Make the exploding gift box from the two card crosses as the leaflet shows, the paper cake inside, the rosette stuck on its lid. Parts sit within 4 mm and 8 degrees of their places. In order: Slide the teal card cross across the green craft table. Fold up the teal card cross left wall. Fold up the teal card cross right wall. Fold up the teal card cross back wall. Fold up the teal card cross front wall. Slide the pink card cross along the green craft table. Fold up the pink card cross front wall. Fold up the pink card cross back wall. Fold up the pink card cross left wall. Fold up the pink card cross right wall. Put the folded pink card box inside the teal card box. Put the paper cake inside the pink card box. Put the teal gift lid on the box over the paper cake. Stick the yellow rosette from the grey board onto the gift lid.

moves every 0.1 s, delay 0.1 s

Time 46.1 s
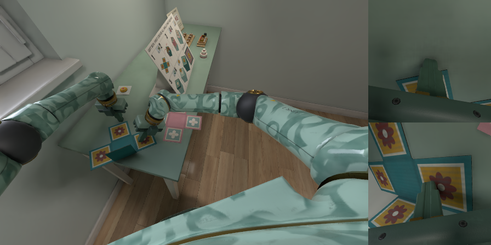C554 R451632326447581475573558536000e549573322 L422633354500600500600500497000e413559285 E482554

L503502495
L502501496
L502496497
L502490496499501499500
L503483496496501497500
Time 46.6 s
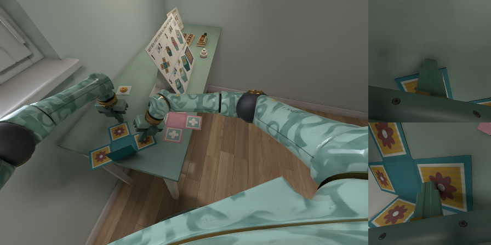C554 R452632326447581475573559536000e549573322 L423632353499600501600501497000e410558283 E482554

L504480494492500496500
L507476491489500495500
L508475486487500494500
L510478481488501494500
L511482478491500495500
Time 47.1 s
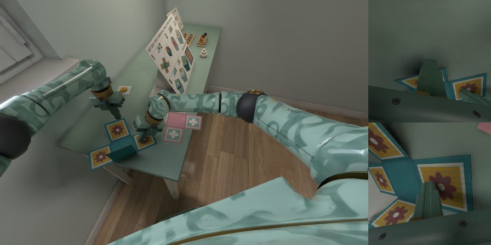C554 R452632326447581475573559535000e549573322 L425620348507599485600492498000e411553286 E482554

L509488473497500499500
L507492468503500502500
L506498464508500504500
L505503462510500505500
L505510463510500504500
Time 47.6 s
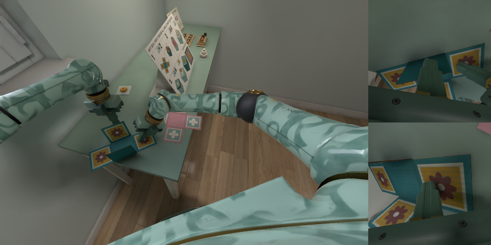C554 R452632326447581475573559536000e549573322 L429616333505599489600495497000e392552274 E482554

L505518467508500503500
L504525474505500502500
L502527484502500501500
L500523492
L500516497
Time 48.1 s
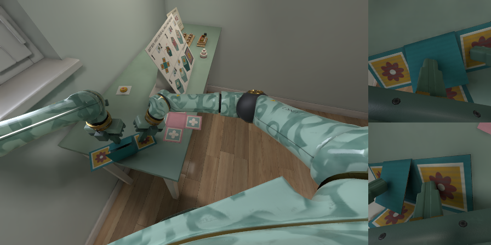C554 R452632326447581475573558536000e549573322 L431628319500600500600500497000e386559265 E482554

L500510500
L500508501
L500506500
hold
L500503500
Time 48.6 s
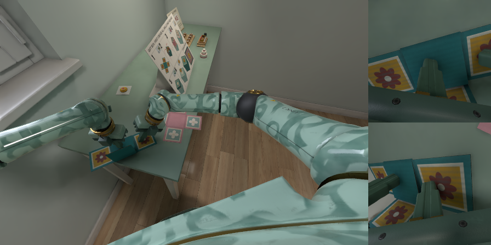C554 R452632326447581475573558536000e549573322 L431631319500600500600500497000e387561265 E482554

hold
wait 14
L504484493500499500500
L508465487500498500500
L508453489
L505454495500499500500
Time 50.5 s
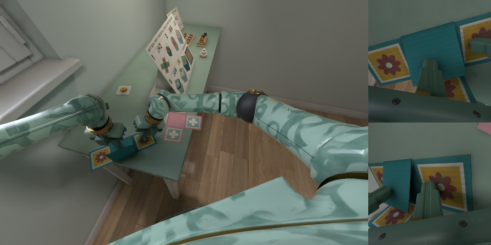C554 R452632326447581475573558536000e549573322 L434619316500600500600500499000e384554265 E482554

L501471508
L496491518
L492502523
L490503522
L492501516
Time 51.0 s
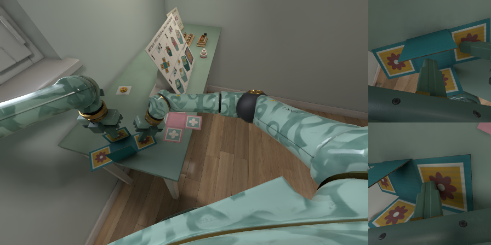C554 R452632326447581475573558536000e549573322 L431613323500600500600500499000e386550268 E482554

L495498509
L498489504
L497482498500499500500
L489485483500494500500
L478493468500490500500
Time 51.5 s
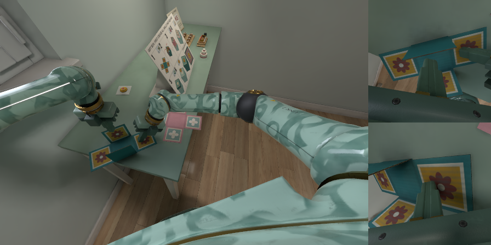C554 R451632326447581475573559535000e549573322 L428607323500600500600500502000e384547267 E482554

L471500461500487500500
L469503463500486500500
L465509469499486500500
L462515474499487500500
L461521478499487500500
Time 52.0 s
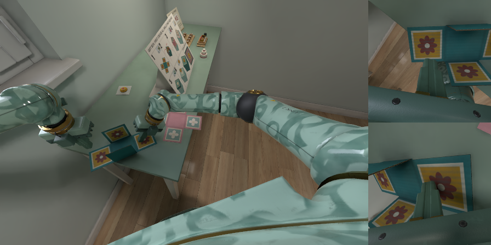C554 R452632326447581475573558536000e549573322 L410611304500600501596500528000e371546247 E482554

L464525481499487500500
L476534488500487500500
L489541495500487500500
L497537498
L500525500500497500500
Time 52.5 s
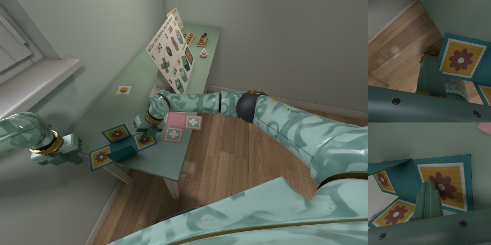C554 R452632326447581475573558536000e549573322 L401628299500600500589500546000e370552238 E482554

L501515501
L502509501
L502507501
L501505501
L501503501
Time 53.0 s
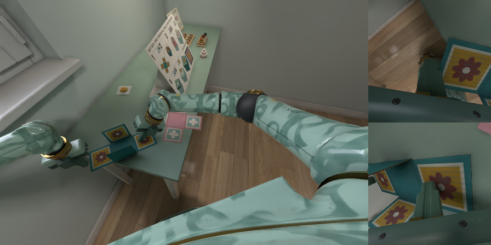C554 R452632326447581475573558536000e549573322 L401633300500600500589500546000e371555239 E482554

hold
hold
hold
L502501503
L505501506
L505501505
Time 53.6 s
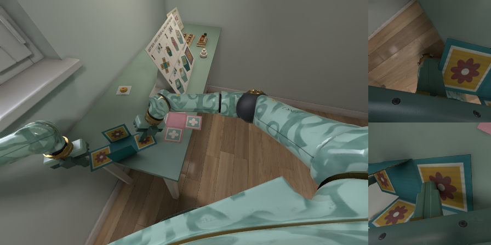C554 R452632326447581475573558536000e549573322 L403634301500600500589500546000e371556241 E482554

L503499502
R500506500 L503494502
L503488502
L505483503502500496500
L507479504504500493500
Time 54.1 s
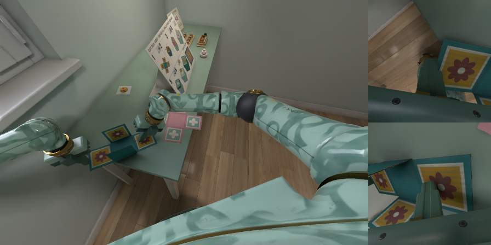C554 R452632326447581475573558535000e549573322 L403630302501600500589499546000e371554241 E482554

L510476506506500489500
L514474508506500488500
L518477510506500488500
R500506500500500499500 L523481512505500491500
L530486515501500498500e506496522
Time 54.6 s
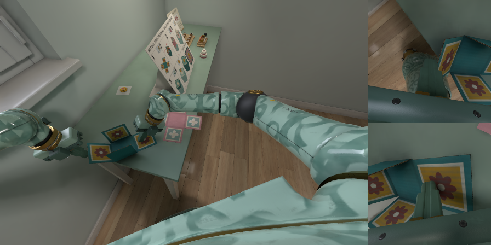C554 R452632326447581475573558535000e549573322 L411618306519598510587478545000e369551237 E482554

L535491518497500506500
L537499519494500511500
L534507518494500512500
L529515515495500510500
L523522512496500508500
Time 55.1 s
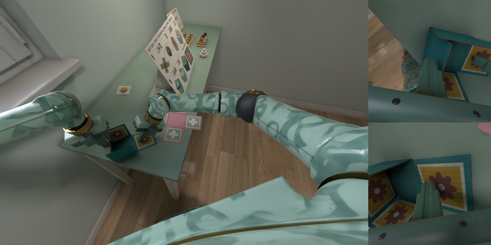C554 R451632326447581475573558535000e549573322 L428619314504600502589496546000e380551260 E482554

L516526508
L509526505
L503520502
L500513500
L499509500
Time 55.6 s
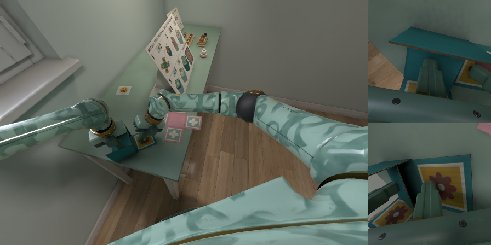C554 R452632326447581475573558535000e549573322 L433630317500600500589500546000e386557266 E482554

L500508500
L500505500
L500504500
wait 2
R501495500500499499500
R502485500501498498500
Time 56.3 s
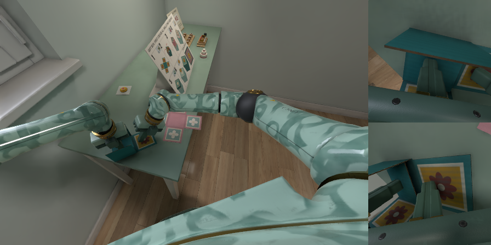C554 R452631326448582475573558536000e549572323 L433631317500600500589500546000e386557266 E482554

R507483502503499494500
R513489505506500488500
R516493508507500485500
R516494509507500485500
R517495509507500485500
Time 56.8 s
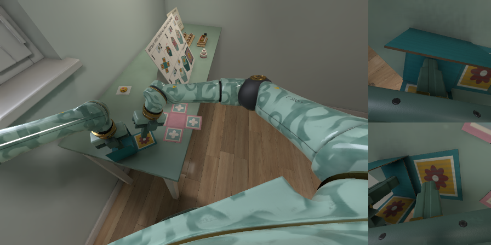C554 R458625329465592483582539541000e548561327 L433631317500600500589500546000e386557266 E482554

R517496509507500484500
R517499509507500484500
R517502508507500485500
R518506509508500485500
R516508508507500486500
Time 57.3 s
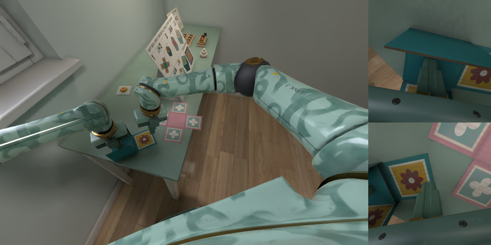C554 R467626333491600496589510544000e541552329 L433631317500600500589500546000e386557266 E482554

R509513505505500491500
R503517501
R500515500500500499500
R499510500
R498506500
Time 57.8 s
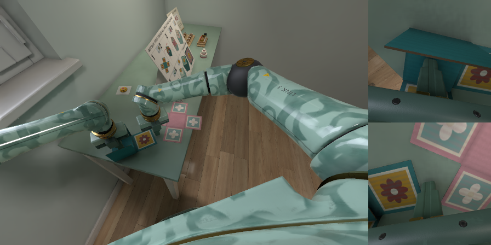C554 R469632334500600500590500545000e538553328 L433631317500600500589500546000e386557266 E482554

R498505499
hold
hold
R497502498
R494502497
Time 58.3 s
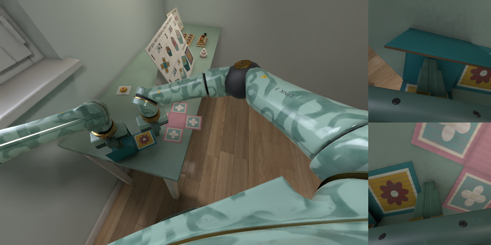C554 R469633334500600500590500544000e537554327 L433631317500600500589500546000e386557266 E482554

R493502497
R495500497
R497496498
R496490498
R495483497498499505500
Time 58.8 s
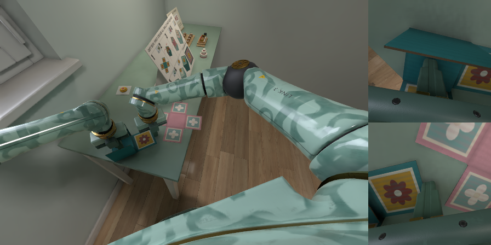C554 R467631333500600500590500544000e535553327 L433631317500600500589500546000e386557265 E482554

R492478496495499510500e517499504
R489476494493500513500e521503504
R485476492492500515500
R480478489492500516500
R478482488493500515500
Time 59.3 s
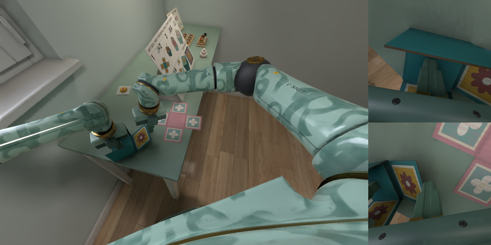C554 R461619330476596488586526543000e544553329 L433631317500600500589500546000e386557266 E482554

R484489492495500510500
R494495498498500503500
R509507505502500495500
R520516510506500489500
R524524512508500485500
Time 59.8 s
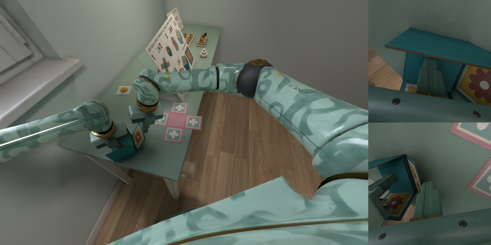C554 R463621331481598491588521544000e545553329 L433631317500600500589500546000e386557266 E482554

R521525511508500484500
R516521508507500486500
R511515506505500489500
R506508504503500494500
hold
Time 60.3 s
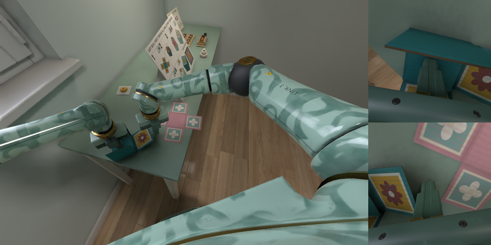C554 R470630335500600500589501545000e538552328 L433631317500600500589500546000e386557266 E482554

hold
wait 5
L499492498
L496480497
R500499500 L489471495
L482471491
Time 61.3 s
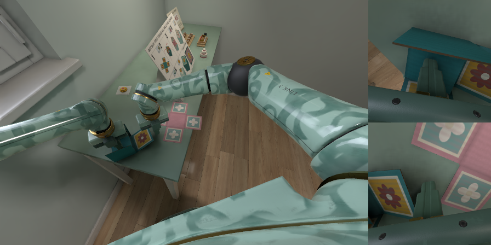C554 R470630334500600500589500545000e538552328 L432626316500600500589500546000e384553264 E482554

L477474488
L476477487
L484474491
L494472496499501500540
L505481502499501500540
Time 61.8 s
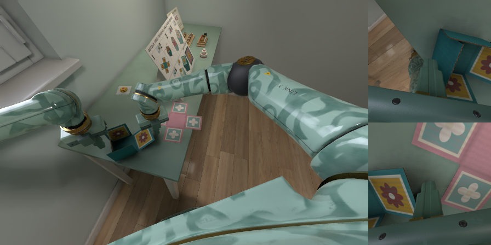C554 R470630335500600500589500545000e538552328 L422612311500600501589499546000e376545256 E482554

L511494506500500501532
L510501505
L505503502500500500500
L501508500
L499512499500500500470
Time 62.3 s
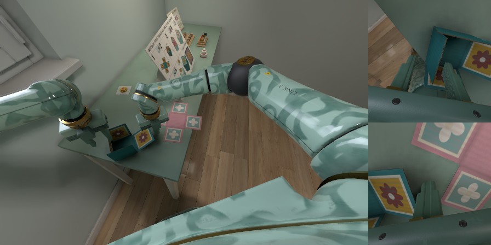C554 R470630335500600500589500545000e538552328 L425610313500600500589500545044e378545260 E482554

L497509498
L497504498
hold
hold
L500500499500500500486
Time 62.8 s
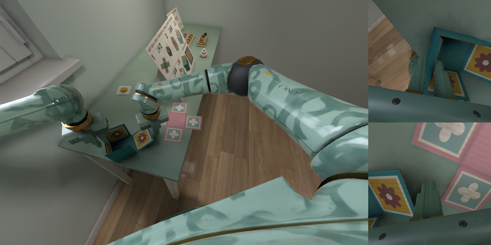C554 R470630335500600500589500545000e538552328 L424613312500600500589500545014e378546259 E482554

hold
hold
hold
R495491497 L497501498503500494500
R490484494 L493502496506500487500
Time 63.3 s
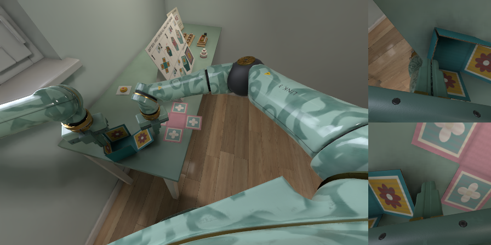C554 R469629334500600500589500545000e537551328 L424613312503600502589497545000e377547256 E482554

R487486493 L490503494507500484500
R488493494 L490503494507500485500
R488490494 L491504495507500486500
R486484493499500501500 L493504496506500487500
R483481491497500505500 L496503497504500492500
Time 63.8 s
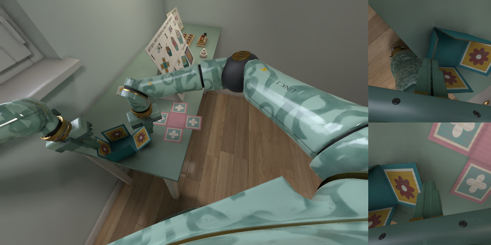C554 R462621331500600500590501544000e532547327 L419614310528595514585469543001e369551240 E482554

R480483490495500510500
R474489486495500510500 L501502500500500499500
R467493483497500507500
R463500482501500499500e464506483
R465507483504500493500e451502476
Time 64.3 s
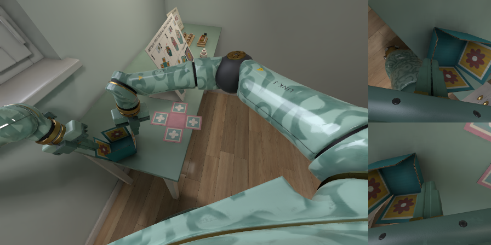C554 R448616324489599495589512544000e525549324 L418614310530594515584466543000e369551238 E482554

R471516485505500491500
R477521488504500493500
R484525492502500496500
R491525496 L502501500
R497520499
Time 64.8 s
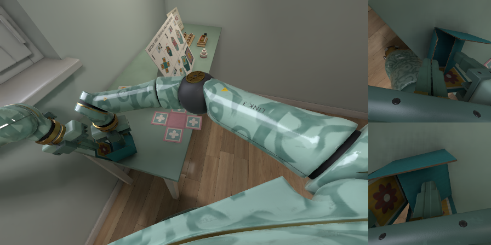C554 R437627318500600499590500544000e506553311 L418614309530594516584466543000e369551238 E482554

R501513500
R501509501
R500507501
R500504500
hold
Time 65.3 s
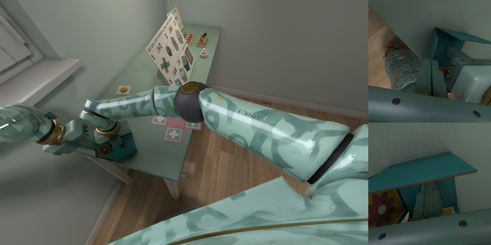C554 R437631319500600500590500544000e506555309 L418614310530594516584466543000e369551238 E482554

hold
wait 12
R502491500
R505480501
R512473505
R518472508
